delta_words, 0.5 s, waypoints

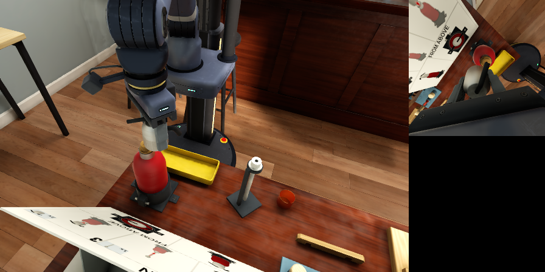R -86 350 344, 0 100 -1, -56 1 83, 49. Camera 590, 3 71 70, 100 -4 0

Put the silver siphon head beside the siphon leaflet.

R right 60 down 67 near 37 ccw 18 close 10
